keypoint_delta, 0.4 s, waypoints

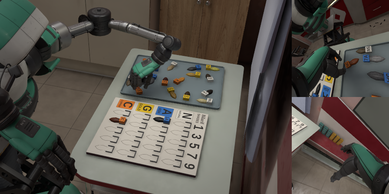R -197 622 549, 0 100 0, 97 0 -26, 96, tips 15 -12 123, 21 106 124, 4 106 125, -13 107 122, -28 104 102. L -2 903 1217, -5 100 -1, 97 5 26, 17, tips 15 -24 125, 15 -69 125, 7 -44 74, -10 -40 66, -22 -39 59. Base. Camera 950, 1 62 79, 100 -2 0

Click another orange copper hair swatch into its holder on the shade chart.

R500500500 L497518511495501499504501502t500499500i500500500m500500500r500500500l500500500 B500500500
